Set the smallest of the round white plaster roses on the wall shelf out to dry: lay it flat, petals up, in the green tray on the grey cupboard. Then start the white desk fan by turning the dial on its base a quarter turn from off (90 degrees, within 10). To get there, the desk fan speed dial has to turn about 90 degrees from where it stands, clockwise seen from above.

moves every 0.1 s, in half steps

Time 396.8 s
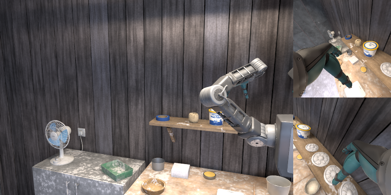C510 R743561617485598513492486599096t515488623i521606624m504606625r487607622e817570549 L638562603512596526588503452096t515512623i521394624m504394625r487393622e583549533

hold
B500502499
B500506495
B500512490
B500518485
B500524481
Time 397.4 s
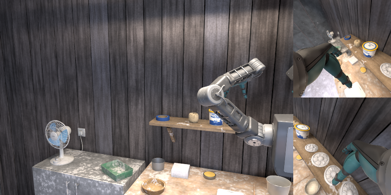C510 R742561617485598513494486599096t515488623i521606624m504606625r487607622e814570547 L637562605512596526587502450096t515512623i521394624m504394625r487393622e580549537

B499531476
B498537471
B498543466
B497548462
B495554459
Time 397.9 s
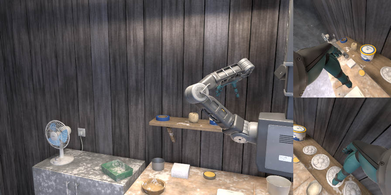C510 R735561619486598515505486599096t515488623i521606624m504606625r487607622e800570542 L629562618515596525581503441096t515512623i521394624m504394625r487393622e565549555

B492559456
B490563452
B488566449
B485569447
B481572445
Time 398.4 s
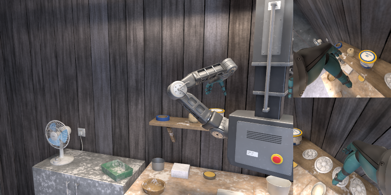C510 R722561619489598517520486597096t515488623i521606624m504606625r487607622e771570532 L617562634518596522571503430096t515512623i521394624m504394625r487393622e543549585

B477574444
B474574443
B471574442
B469573441
B466571442
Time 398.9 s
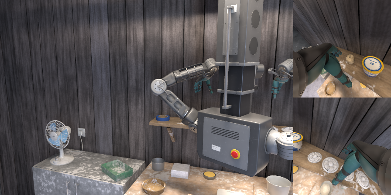C510 R699561616492598519540486590096t515488623i521606624m504606625r487607622e732570521 L600562654523596517554503416096t515512623i521394624m504394625r487393622e518549619

B463568443
B461565444
B460562446
B460557448
B460552451
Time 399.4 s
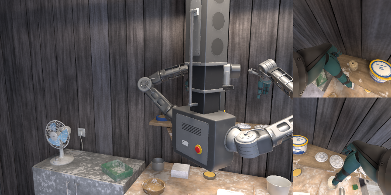C510 R676561611496598520557486581096t515488623i521606624m504606625r487607622e690570512 L586562667526596513537503407096t515512623i521394624m504394625r487393622e499549648

B461547453
B462543456
B465538460
B468533464
B471527469
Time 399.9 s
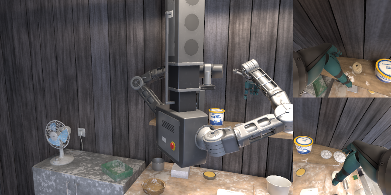C510 R657561606499598520568486572096t515488623i521606624m504606625r487607622e656570505 L576562674527596509523503403096t515512623i521394624m504394625r487393622e487549668

B474523473
B478518477
B483514482
B488510487
B493506492
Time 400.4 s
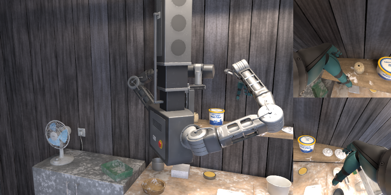C510 R647561602501598520573486566096t515488623i521606624m504606625r487607622e638570502 L571562676528596507515503401096t515512623i521394624m504394625r487393622e482549677

hold
hold
hold
hold
Rt507501501i500498501m500497500r500498500
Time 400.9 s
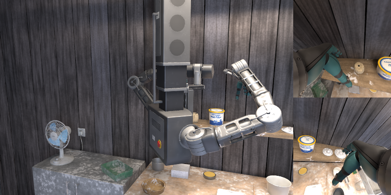C510 R646561601501598520574486566096t515488623i521606624m504606625r487607622e637570501 L571562677528596507515503401096t515512623i521394624m504394625r487393622e482549678

Rt520511500i501499500m500484501r500490502
Rt520521502i501487503m500483501r499483503
Rt517536501i500486503m500483500r499483502
Rt511537497i500484502m500485499r500483501
Rt507540491i500489501m500486499r501487499
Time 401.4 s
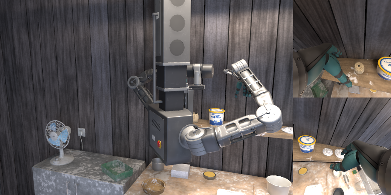C510 R646561601501598520574486566044t540527624i522588628m504583626r487584624e637570501 L571562677528596507515503401096t515512623i521394624m504394625r487393622e482549678

Rt504538485i500492500m500489499r501490499
Rt500535481i499492500m500494500r500493498
Rt498531477i499494499r500495498
Rt495527475i500495499
Rt496518481i500496499
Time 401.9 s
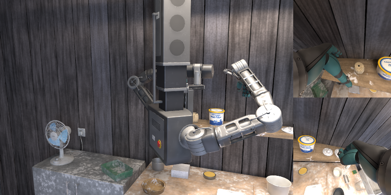C510 R646561602501598520574486566000t540573597i521578627m504574625r487575622e637570501 L571562677528596507515503401096t515512623i521394624m504394625r487393622e482549678

Ri500495499
Rt499503496i500496499
R505506509502500496500t501501498
R515516522503502492500t508502494
R527530543505504485500t510503493
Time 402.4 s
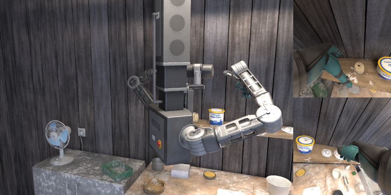C510 R648563604505598521574482565000t543584584i521573626m504574625r487574622e637570502 L571562677528596507515503401096t515512623i521394624m504394625r487393622e482549678

R537542562508506476500t510503492
R541554575509504469500t508504491
R542562582511504465500t506504491
R536566587511500462500t504503492
R533570590512496461500t502502495
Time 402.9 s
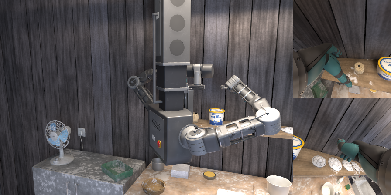C510 R659577624532591528567458561000t554590571i521573626m504574625r487574622e640575509 L571562677528596507515503401096t515512623i521394624m504394625r487393622e482549678

R526574588514488465500t501501497
R520578588515480469500t500501498
R522580584513470476500
R528582581514460486500t500501499
R539576570514458495500
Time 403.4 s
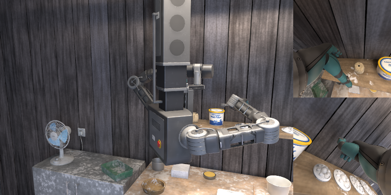C510 R665596646540579547541439567000t555591568i521573626m504574625r487574622e644588517 L571562677528596507515503401096t515512623i521394624m504394625r487393622e482549678

R544568560513460505500
R543552548511466509500
R536536532508476509500
R525518518507486504500
hold
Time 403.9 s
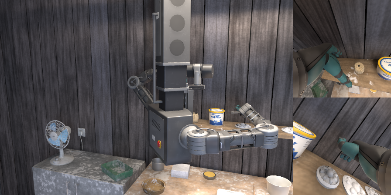C510 R673606656525577559529436571000t555591568i521573626m504574625r487574622e645596520 L571562677528596507515503401096t515512623i521394624m504394625r487393622e482549678

R504502502
hold
hold
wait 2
R502514514t499499500
R506530527
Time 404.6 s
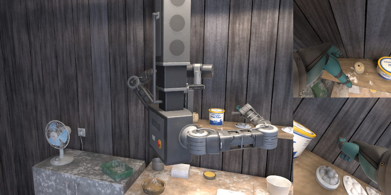C510 R673608658525576560529436571000t554591568i521573626m504574625r487574622e645597521 L571562676528596507515502401096t515512623i521394624m504394625r487393622e482549678

R509550544
R512560547t501500500
R510564543499500501500
R508558531
R504550516
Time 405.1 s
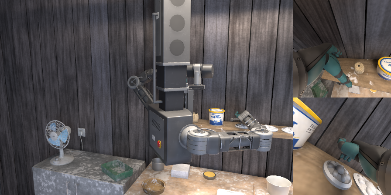C510 R675621667524577559529436571000t555591568i521573626m504574625r487574622e644604531 L571562677528596507515503401096t515512623i521394624m504394625r487393622e482549678

R500544506
R497528491
R493516481
R491508473
R488504467
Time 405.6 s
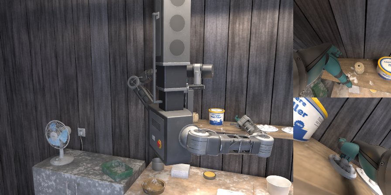C510 R674628664524577559529436571000t555591568i521574626m504575625r487574622e644610529 L571562677528596507515502401096t515512623i521394624m504394625r487393622e482549678

R484500454m500499500
R479502443i500500499m500498499
R476502437m500496499
R476502440m500496499
R480502450m500495499
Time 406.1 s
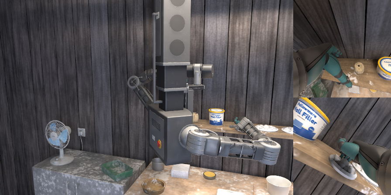C510 R669627650524577559529436571000t555591568i521574625m504574625r487574622e644613515 L571562677528596506515502401096t515512623i521394624m504394625r487393622e482550678

R485502461i500500501
R492502480m500497500
R497502491
Rm500500501
Rm500501501
Rm501502501
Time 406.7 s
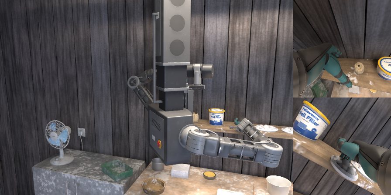C510 R667627646524577559529436571000t555591568i521574626m504573626r487574622e644614509 L571562677528596507515502401096t515512623i521394624m504394625r487393622e482549678

R500490500t511489512i500499500m500500499
R500468500t512472528
R499448487504496499500t498455543m500498499
R497442465510488499500t466446544
R496456438516480496500t451460531
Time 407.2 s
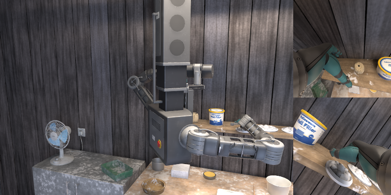C510 R667619643523575562526434570009t557549610i521573626m504573625r487574622e644609506 L571562677528596507515503401096t515512623i521394624m504394625r487393622e482549678

R496478418521474493500t461471514
R498506416527474494500t479486503
R496526426533476494500t492492500
R497546453534482495500t496497500
R498560480534490495500
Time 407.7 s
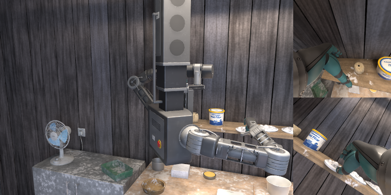C510 R666620626513557581509418556037t516520624i521573626m504573625r487574622e638614486 L571562676528596506515502401096t515512623i521394624m504394625r487393622e482550678

R500556506527496496500
R502538526517500498500
R505516537
R506506538
R505502528
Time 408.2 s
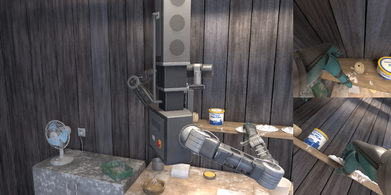C510 R666628632513546588507411545037t515520624i521573626m504573625r487574622e636630492 L571562677528596507515503401096t515512623i521394624m504394625r487393622e482549678

hold
hold
hold
hold
Rt500505500i500494500m500496500r500495500
hold
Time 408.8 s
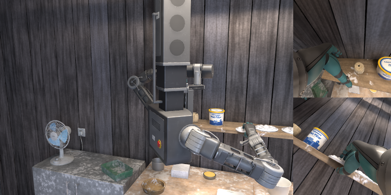C510 R667628633513546588507411545036t515521624i521572626m504572625r487573622e637630494 L571562677528596507515503401096t515512623i521394624m504394625r487393622e482549678

Rt500505500i500494500m500496500r500495500
Rt500504500i500494500m500501500r500495500
R500500500t500504500i500494500r500495500
Rt500504500i500498500r500495500
Rt500504500i500499499r500495500
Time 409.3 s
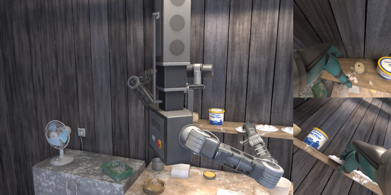C510 R667628633513546588507411545025t515528624i521565626m504571625r488566622e637630494 L571562677528596507515503401096t515512623i521394624m504394625r487393622e482549678

Rt500504500r500495500
Rt500504500r500495500
Rt500504500r500495500
Rt500504500r500500499
Rt500504500r500501500
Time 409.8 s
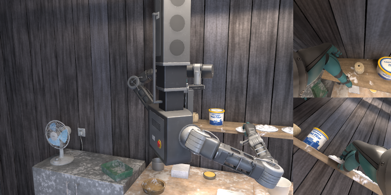C510 R667628633513546588507411545019t515534625i521566625m504572625r487561622e637630494 L571562677528596507515503401096t515512623i521394624m504394625r487393622e482549678

Rt500501500r500503500
Rt501513495i499492498m500496499r500502500
Rt503526488i499483494m500492497
Rt505535481i499477491m500489496r500499499
Rt504532483i499476491r501496499
Ri499475491r501494498
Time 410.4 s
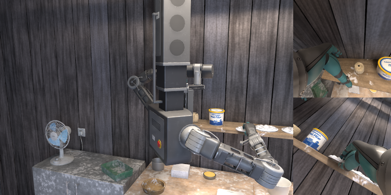C510 R667627633513545589506411544011t516540623i522565625m504568623r487563621e636631494 L571562677528596507515503401096t515512623i521394624m504394625r487393622e482549678

Ri498476490m500492498
Ri498477491m500494499r500497499
hold
R501508501
R501502501496500501500
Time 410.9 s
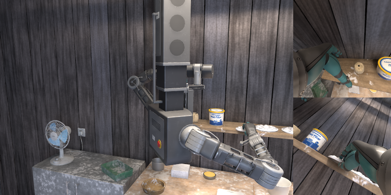C510 R667627633513544589506410544010t515540623i523563625m504566623r488561621e636631494 L571562677528596507515503401096t515512623i521394624m504394625r487393622e482549678

R500490503
R500476500493500501500
R500462500486500502500
R499450499479500504500t505531484i497477491m500493499r500494498
R494438497476500504500
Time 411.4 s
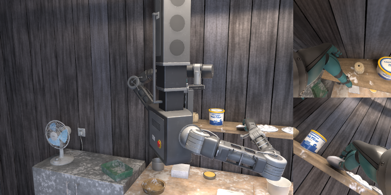C510 R667619633512552584508415552006t516542622i525562625m504564624r487562622e639621493 L571562677528596507515503401096t515512623i521394624m504394625r487393622e482549678

R485438493473498504500
R458448482474496502500t504528485i495476489r501492497
R431460474479492501500
R410480470484490501500
R405490469489488503500t501530484i489477489m501496498
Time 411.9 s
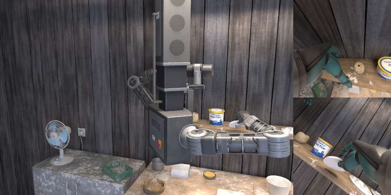C510 R652610628507567574506426567005t519541623i531560625m504563624r488563622e639593487 L571562677528596507515502401096t515512623i521394624m504394625r487393622e482550678

R403496468490488501500
R403496468490488501500
R403496468490488501500i503476490m500498499r501497499
R405498469490488501500m500496498r500499500
R410496472492488500500
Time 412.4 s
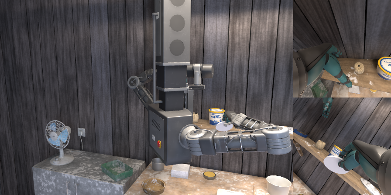C510 R630609620500572569500431572005t518542623i527561625m504562623r488561621e634586480 L571562677528596506515502401096t515512623i521394624m504394625r487393622e482550678

R421496475492488500500i493476488r500494498
R441498482493492501500
R459498486496494501500
R479500495
hold
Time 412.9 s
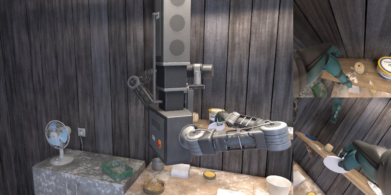C510 R616609616495575566495434575005t518541623i525561625m504562623r487561621e631581477 L571562677528596507515502401096t515512623i521394624m504394625r487393622e482549678

Rt502529484r501493497
hold
hold
B499501502
B494505506
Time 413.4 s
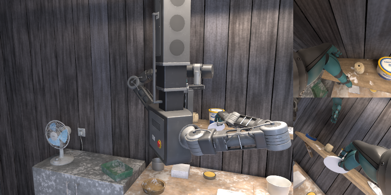C510 R616609616495575566495434575005t518541623i525561625m504562623r488561621e632581477 L571562677528596507515502401096t515512623i521394624m504394625r487393622e482549678

B488510512
R497500500 B480515518
Rt501529485i494475488 B474520525
B468526531
B464531536
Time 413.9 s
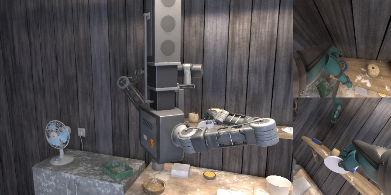C510 R598609628490575565489434575005t517541623i524561625m504562623r488561621e626581489 L548562685527596509523503403096t515512623i521394624m504394625r487393622e463549679

B459536541
B456541545
B453546549
B451551552
B451555554
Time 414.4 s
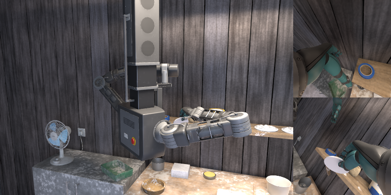C510 R559609651479575562477434572005t517541623i524561625m504562623r488561621e610581517 L500562698526596513538502408096t515512623i521394624m504394625r487393622e419550678

B452559555
B454561556
B456563557
B459564556
B462564554
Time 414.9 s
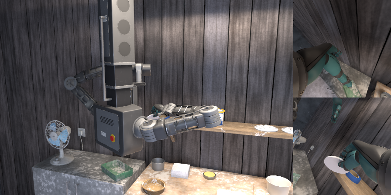C510 R510609676467575557463434566005t517541623i524561625m504562623r488561621e586581554 L443562712523596518556502417096t515512623i521394624m504394625r487393622e367550675

B466562551
B471559549
B476555545
Rt501528485i496475488 B480550541
B483545536
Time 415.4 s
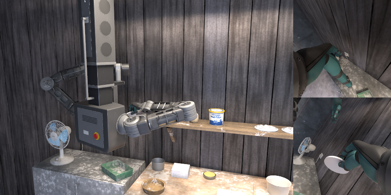C510 R468609695459575551453434559005t516541623i522561625m504562623r488560621e562581587 L397562719520596521568502427096t515512623i521394624m504394625r487393622e326550670

B487538531
Rt502528486i498476489m501495498 B490531525
B493523519
B496516512
B499508506
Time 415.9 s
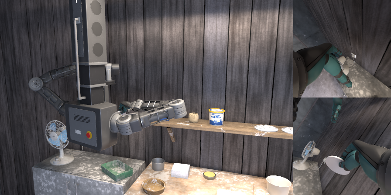C510 R450609702455575548449434556005t515541623i520561625m505561622r488559620e549581603 L377562721518596523573502432096t515512623i521394624m504394625r487393622e307550667

hold
hold
hold
hold
R497520506500496500500
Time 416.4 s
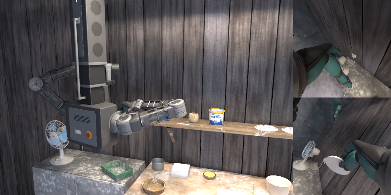C510 R450609702455575548449434556005t515541623i520561625m505561622r488559620e549581604 L377562721518596523573503432096t515512623i521394624m504394625r487393622e307549667

R493544510497492500500i500477489m500497498r501497499
R487574515494488500500
R485590517493486498500
R481608518494486497500i497476488
R480614516494486497500
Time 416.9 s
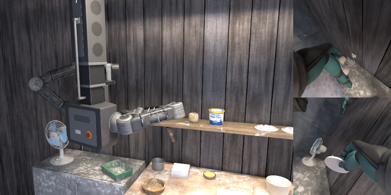C510 R446630706451578539442437553005t515541623i523560625m505562622r489561621e548587613 L377562721518596523573503432096t515512623i521394624m504394625r487393622e306549667

R477618514496488498500
R477614511497490500500
R477618508497492500500
R476616506499494499500
R477616505500496497500t504528486i498477489
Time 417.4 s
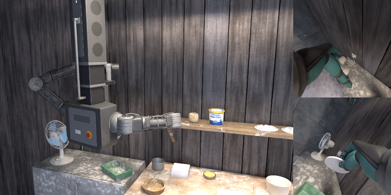C510 R440659708449579534438439550005t515541623i522561625m505562622r488561621e546606625 L377562721518596523573503432096t515512623i521394624m504394625r487393622e306549667

R476616501
R476618498501500499500
R477616497504500499500
R479606495504502499500t505528486i500478490r500497499
R482592495504504499500
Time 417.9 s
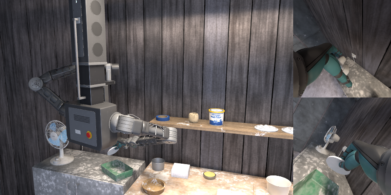C510 R434688708450579535437439549005t514541623i515561624m505561622r489558620e539632626 L377562721518596523573503432096t515512623i521394624m504394625r487393622e306549667

R486568494504506499500
R490546496504504499500i504479491m500497500
R497522497
hold
R501500501
hold
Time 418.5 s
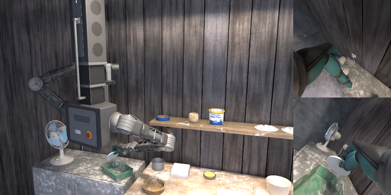C510 R433696707452579538438439549005t514541623i516561624m504561622r488558620e535643622 L377562721518596523573503432096t515512623i521394624m504394625r487393622e306549667

hold
R493514504497502497500
R488532508496502496500
R486552508496500493500t505529485i504476490m500495498
R490558507497500494500
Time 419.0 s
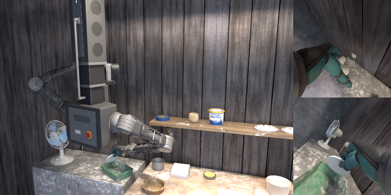C510 R431704708455581536436442550005t514541623i516561625m504561622r488558620e532645624 L377562721518596523573503432096t515512623i521394624m504394625r487393622e306549667

R496564504
R499560501
R500550500
R500536500t505529486r499499500
R500518500
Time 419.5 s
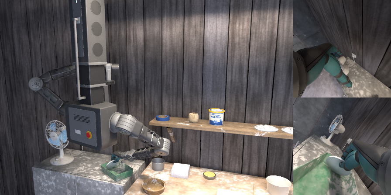C510 R430716709455582536436443551005t514541623i517561625m504560622r488558620e527651625 L377562721518596523573503432096t515512623i521394624m504394625r487393622e306549667

hold
hold
hold
R500500500i503475489
hold
R500504500
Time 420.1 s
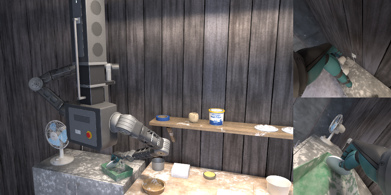C510 R430716709455582536436443551005t515541623i518561625m504561622r487559621e527651625 L377562721518596523573503432096t515512623i521394624m504394625r487393622e306549667

R500506500
R500506500
R500504500
R500504500
R500506500
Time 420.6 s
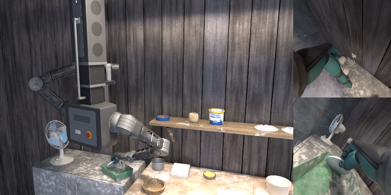C510 R430718709455582536436443551005t515541623i519561625m504561622r487559621e526652625 L377562721518596523573503432096t515512623i521394624m504394625r487393622e306549667

R500508500m500494497
R500498500
hold
hold
hold
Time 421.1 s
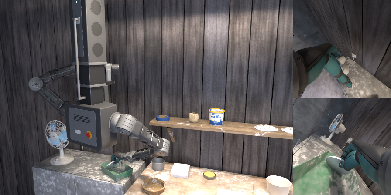C510 R430718709455582536436443551005t515541623i519561625m504560622r487559621e526652625 L377562721518596523573503432096t515512623i521394624m504394625r487393622e306549667

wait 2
R500496500t503524489i501480491m501496498r500499500
Rt501509497i501492498m500498500
R501498499499500499500t500499500i500501500m500501500r500501500
R507504496497500497500t500497500i499503500m499503500r500503500
R512512492496500496500t500496500i499505500m500505500r500505500
